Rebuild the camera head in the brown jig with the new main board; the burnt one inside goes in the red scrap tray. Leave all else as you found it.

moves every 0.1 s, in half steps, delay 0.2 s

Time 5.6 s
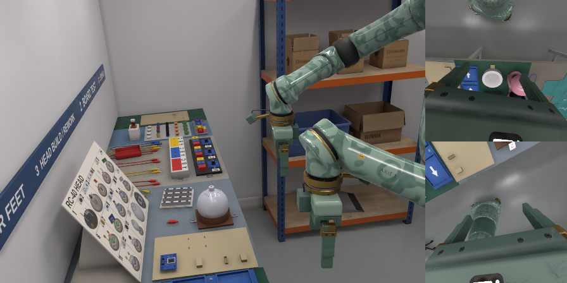C522 R542622500501600500506500600110e597550544 L546621409500600501494501400110e611585383

hold
R500498500
R496496499500496503500
R488494498499492507500
R481490498498488512500e498490506
R473484499500482516500e497484507
R463478495499474520500e495480509
R457472493500468526500e497480510
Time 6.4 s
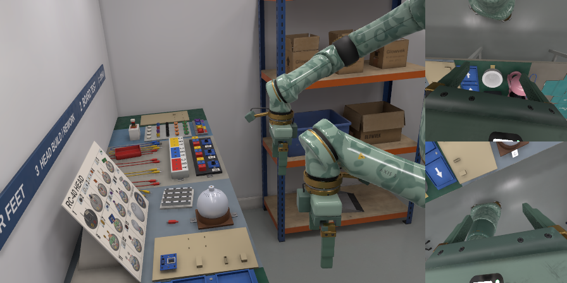C522 R538620500493600499497500600110e597549545 L546622409500600501494501400110e611585383

R451466491502462530500e497476513
R446456487502456535500e496472515
R444450483504450539500e497470516
R441440481506444543500e499466517
R441430475509438549500e501464518
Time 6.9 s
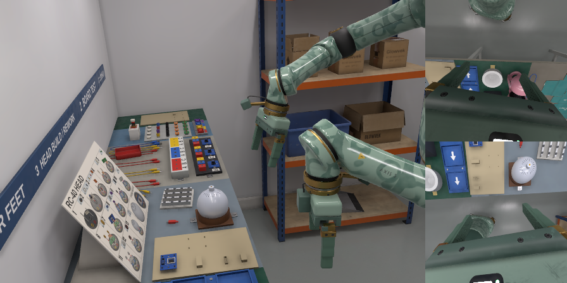C522 R524609496464593492458491590110e596542548 L546622409500600501494501400110e611585383

R445420466514432553500e502462520
R455412461519426556500e504460521
R465402454522422562500e506458521
R479398447527418565500e511454524
R495392439530416571500e511452522
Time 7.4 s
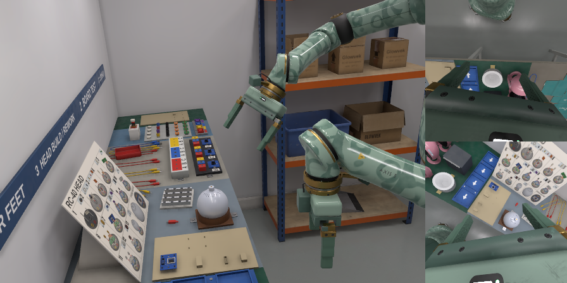C522 R511587487434569470426450545110e596532553 L546622409500600501494501400110e611585383

R514390429531414576500e512462517
R532386410524416579500e510470513
R556388393515416579500e505480507
R578396385508418573500e497484500
R596412388504422562500
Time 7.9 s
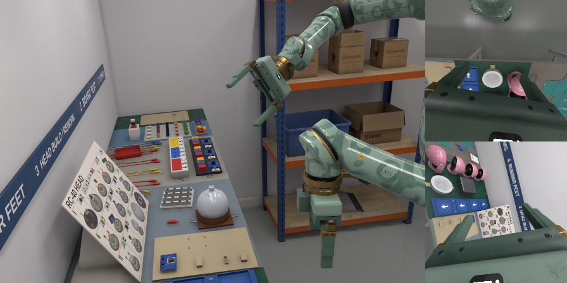C522 R517561467434536434462408488110e599522557 L546622409500600501494501400110e611585383

R613434396503424554500
R626454411507422549500e488504490
R636476430512422546500e489504491
R640500451517422542500e488502490
R638518470523424542500e486500489
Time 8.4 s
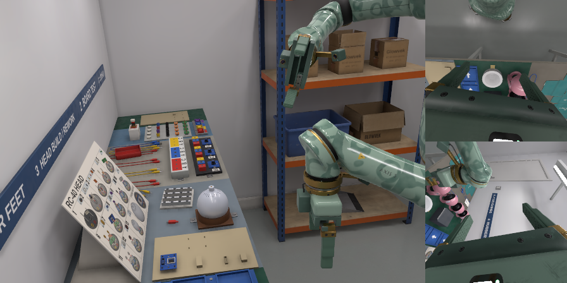C522 R550546442486519403529407477110e596521556 L546622409500600501494501400110e611585383

R628536491527428540500e488500490
R613550509533432539500e488500490
R595560528537436537500e488498490
R574566542541442536500e486498489
R554566551544450535500e488498490
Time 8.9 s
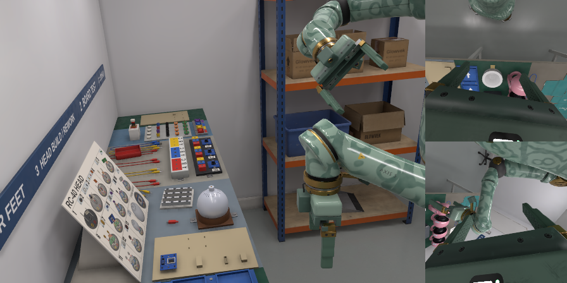C522 R577556442528544415568428485110e594520554 L546622409500600501494501400110e611585383

R533562558545458534500e489498491
R515558561545464534500e489498491
R499550561543470532500e487498487
R488542560542476531500e487498487
R480532556540482530500e489498491
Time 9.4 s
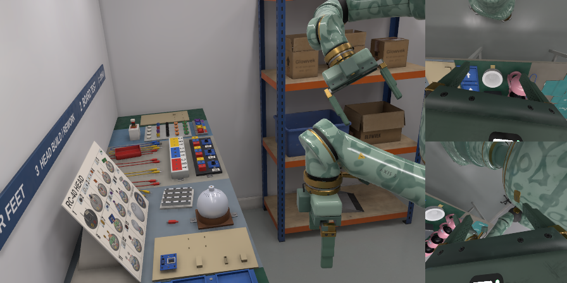C522 R585572458535580452590457493110e592520552 L546622409500600501494501400110e611585383

R474524551537486527500e488496490
R471516546533490526500e489494491
R469510542530494524500e491494492
R471504536525496523500e494498495
R473500530522498520500e494500495
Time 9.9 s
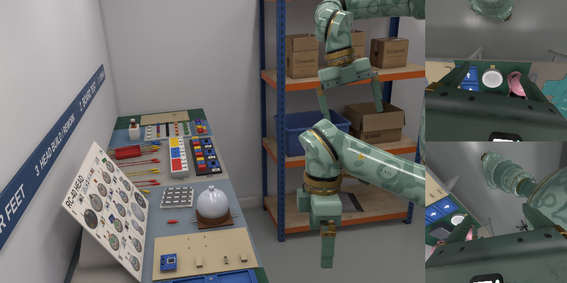C522 R579578471517597483598482495110e590519550 L546622409500600501494501400110e611585383

R477500525519500518500e494498495
R482498519514500514500e495500496
R486496514511500512500e497500497
R491496511508500509500e498500499
R495498506
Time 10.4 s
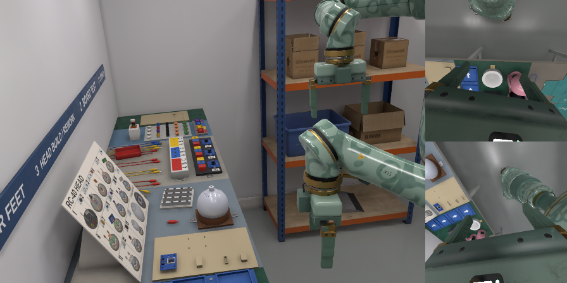C522 R573578477502600498600498495110e589519549 L546622409500600501494501400110e611585383

hold
hold
hold
Le496500489
Le484498459
Le470494432
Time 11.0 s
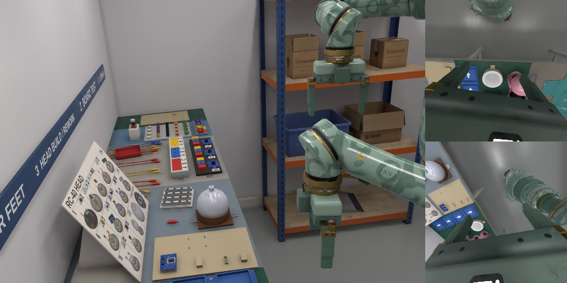C522 R572577478500600500600500495110e589519549 L546622409500600501494501400110e611585382

L500498497e462486420
Le455478419
L500498500e451470421
Le450464426
Le449456433
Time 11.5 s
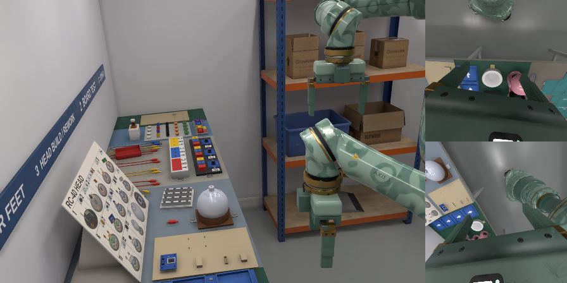C522 R572577478500600500600500495110e589519549 L546621409500600500494500400110e601581364

Le448450440
Le450446447
R500500500 L510482503510490490500e462456459
L524456512522478476500e478468467
L535434521535466464500
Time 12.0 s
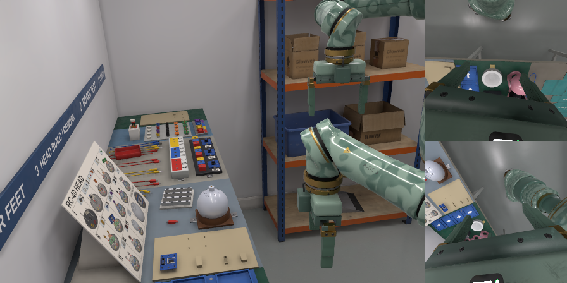C522 R572577478500600500600500495110e589519549 L547619409504600504499504400110e589569349

L540420524541458456500
L541410528543454453500
L540406530543454450500
L540406530546454450500e521496461
L540404530546454450500e535506464
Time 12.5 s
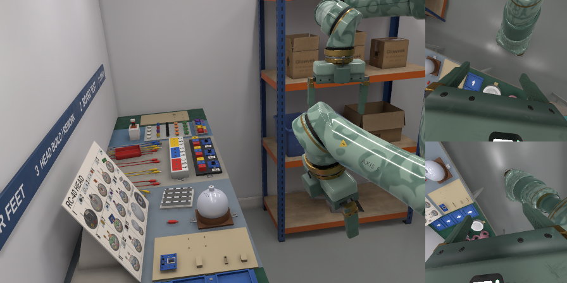C522 R572577478500600500600500495110e589519549 L556601415530587540537528412110e588564340

L539402529546454450500e543512466
L534400528545454451500e551514466
L533402526545454451500e560522471
L531402525546454450500e569526476
L530400524546454450500e576530482
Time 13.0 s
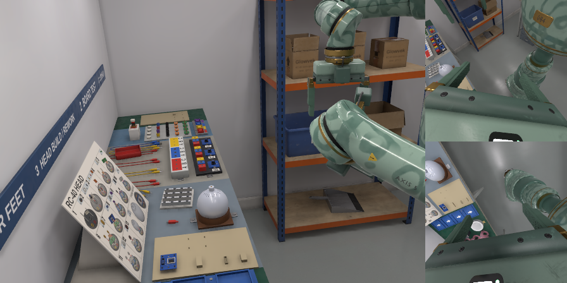C522 R572577478500600500600500495110e589519549 L565576422534548581580530449110e599567331

L526400521545454451500e583532490
L523410516541458456500
L518426512535466464500
L511450509525478476500
hold
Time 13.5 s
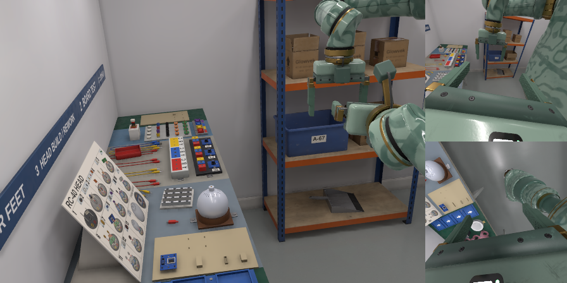C522 R572577478500600500600500495110e589519549 L572553427510506599599504490110e618573328

L500494500504496498500
L500500500
hold
hold
hold
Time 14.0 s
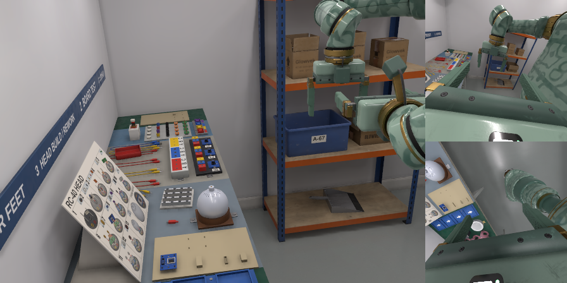C522 R572577478500600500600500495110e589519549 L572550427505500600600500495110e621574328

hold
R500506500e498506499 L500506500e493498489
R500516500e498514499 L500516500e486496476
R500528500e497524500 L500528500e484502472
R500536500e497534500 L500536500e485512475
R502546501e497542500 L500544500e486522479
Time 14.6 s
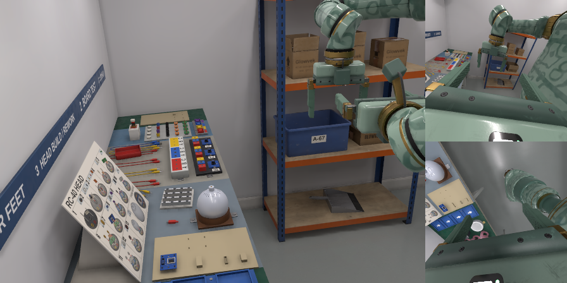C522 R572580478500600500600500495110e588521549 L572553427505500600600500495110e619574324

R502554501e496548499 L500552500e490526481
R503554500e496548499 L500554500e493530487
R501548498e496546499 L501550498e493532489
R500546500e496546499 L501548498e493534489
R500546500e496546499 L500546500e492534491
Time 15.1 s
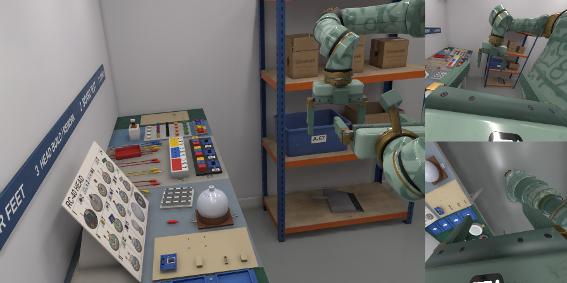C522 R572594478500600500600500495110e588533549 L572567427505500600600500495110e617581320

R500542500e496544499 L500540500e491534492
R500542500e494544501 L500542500e492534494
R502544501e494544501 L500546500e493536492
R502542501e494544501 L500542500e492536494
R500542500e494544501 L503542500e492536494
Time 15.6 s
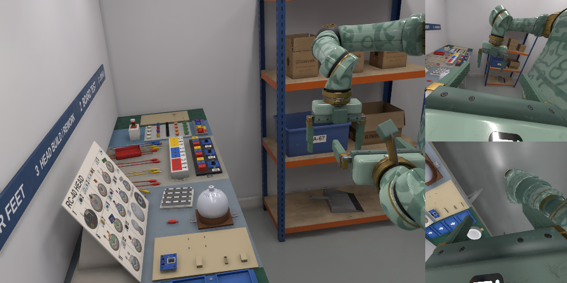C522 R572606478500600500600500495110e587545549 L572579427505500600600500495110e615590318

R500544500e493544499 L503544500e493536492
R500544500e493546499 L500544500e492538494
R500546500e493548499 L500546500e494540495
R500544500e493546499 L500544500e494538495
R502544501e493546499 L500544500e492536494
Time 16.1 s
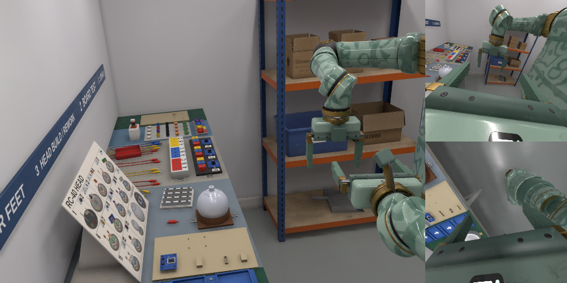C522 R572616478500600500600500495110e585557550 L572589427505500600600500495110e614600316

R502542501e492544501 L500542500e492536494
R500542500e492544501 L503542500e492536494
R500544500e490546500 L503544500e492536494
R501542498e490546500 L500542500e489534491
R501534498e490540500 L500534500e486530491
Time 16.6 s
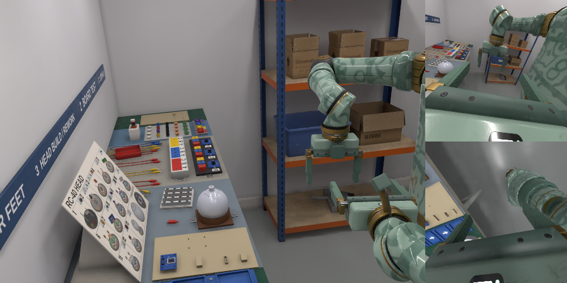C522 R572628478500600500600500495110e583569550 L572601427505500600600500495110e612610314

R500522500e492530501 L502522501e486522491
R502512501 L503510500e492510494
Le497500497
R503500500
hold
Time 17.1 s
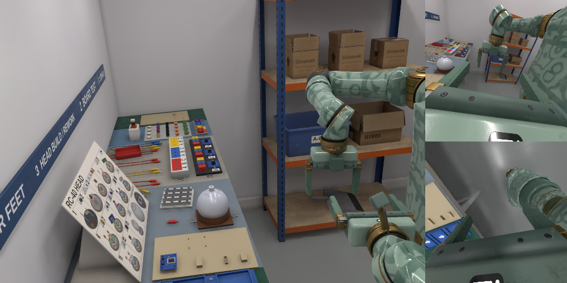C522 R572634478500600500600500495110e582575550 L572607427505500600600500495110e609614312

hold
hold
hold
B503498501
B506495502
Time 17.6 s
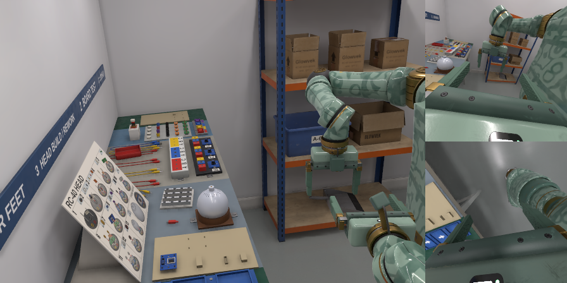C522 R572634478500600500600500495110e582575550 L572607427505500600600500495110e609614312

B509492503
B512490504
B515488505
B518486506
B521484507
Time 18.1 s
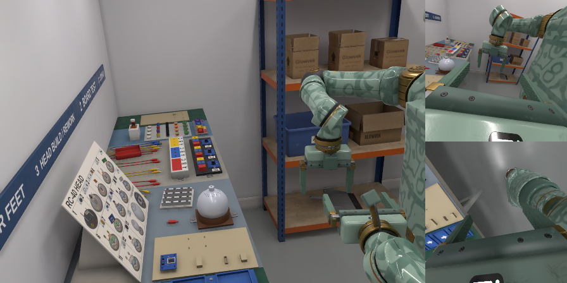C522 R566634482500600500600500496110e575575554 L567607431504500600600500496110e606614316

B523482508
B525480508
B527478509
B529477509
B531476510
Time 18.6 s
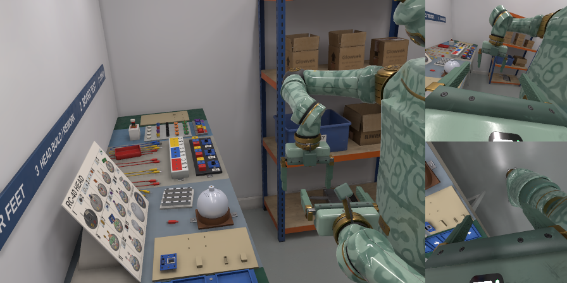C522 R554634490500600500600500499110e560575562 L556607439501500600600500499110e598614325

B533475510
B533474511
B534473511
B534473512
B534473512
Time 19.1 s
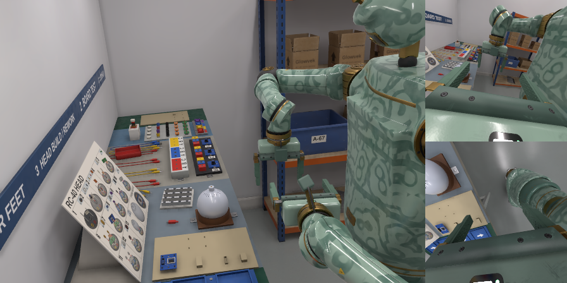C522 R536634500500600500600500502110e539575573 L539607449498500600600500502110e585614338

B534473511
B534474511
B533474511
B532475510
B530476510
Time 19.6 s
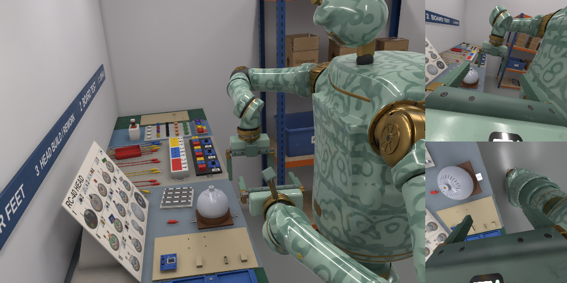C522 R516634510500600500600500507110e517575583 L522607460493500600600500507110e573614350

B529477509
B527479509
B525481508
B522482508
B520484507
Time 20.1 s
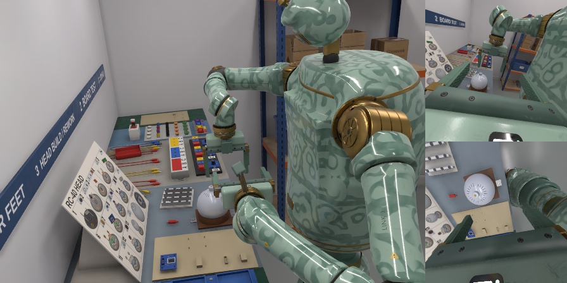C522 R499634518500600500600500510110e498575591 L507607468490500600600500510110e561614360

B517486506
B514489504
B511491503
B508494502
B505496502
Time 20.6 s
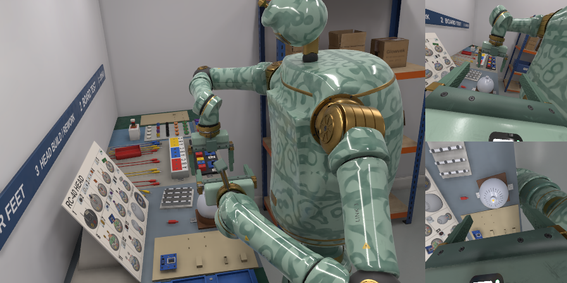C522 R490634522500600500599500512110e487575595 L498607472488500599599500512110e555614365

hold
hold
hold
R503518505500500500460 L498522519
R504538514500498500460 L491548539
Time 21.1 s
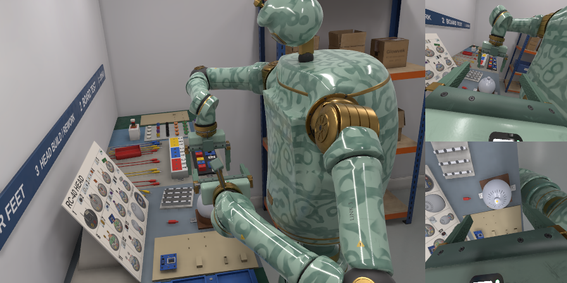C522 R488634523500600500599500512110e485575596 L497607473488500599599500512110e554614366

R504552514500498500460 L486568566500498500500
R502550507500498500460 L485574585
R502532501500500500467 L485570601
R502514501 L486560607
L487542592
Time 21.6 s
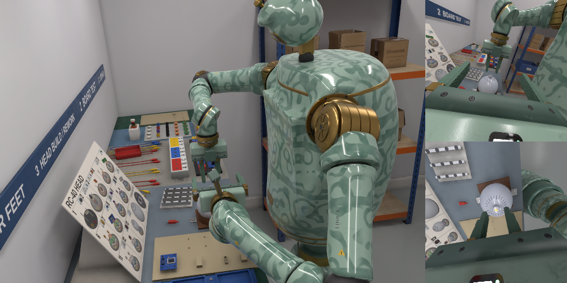C522 R489645525500600500599500513032e487580597 L494623491487499599599500513110e547628381

L490526569
L495512537
hold
hold
R500498500 L501500498
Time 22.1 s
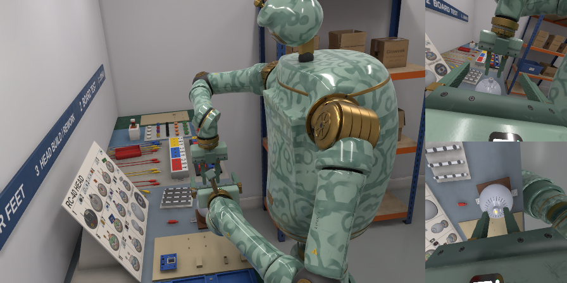C522 R489645525500600500599500513032e487581597 L492629506487499599599500513110e541634392

hold
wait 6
R501504498502500501500
R501510496503500500500
R500522497
R500528500
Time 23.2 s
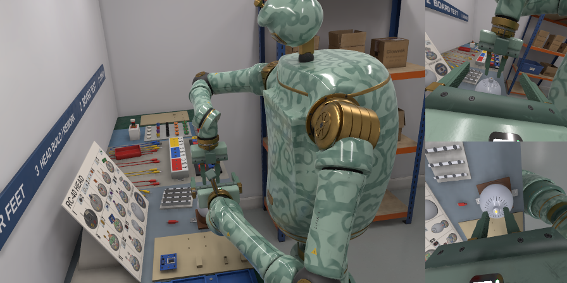C522 R489646525500600501599500513032e486581596 L492629506487500599599500513110e541634392

R502524501
R502514501
hold
R500502500
R500500500500500500468
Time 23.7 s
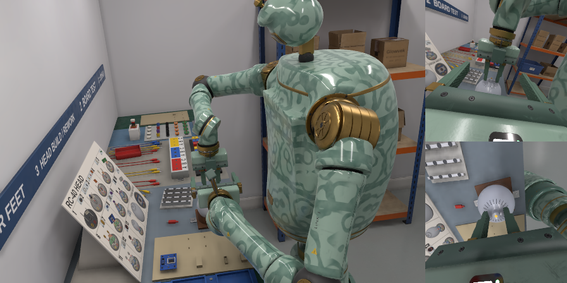C522 R489651525500600501599499513032e487584596 L492629506487500599599500513110e541634392

hold
hold
hold
hold
R501494498
R501484498
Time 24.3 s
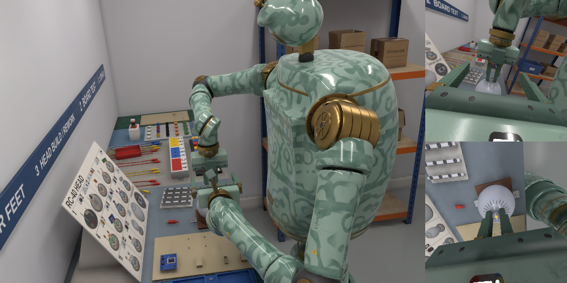C522 R489651525500600501599499513016e487584596 L492629506487500599599500513110e541634392

R501460498
R500438500
R503418500
R501408498
R501404498
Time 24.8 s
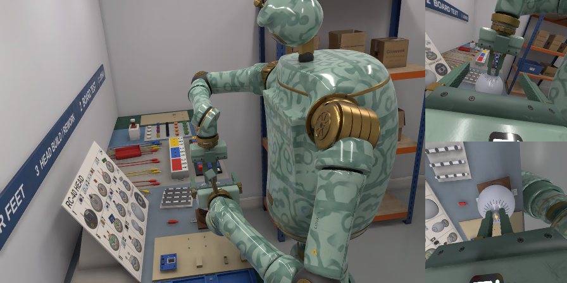C522 R489640525500600501599499513016e486578597 L492629506487500599599500513110e541634392

R501404498
R501404498
R501406498
R500414500
R500428500
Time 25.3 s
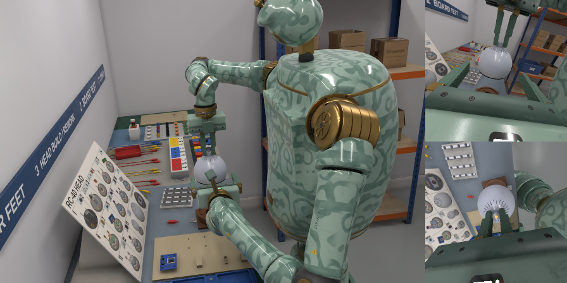C522 R489615524501600501599499513016e485564596 L492629506487500599599500513110e541634392

R500456500
R501482498
hold
R500498500
hold
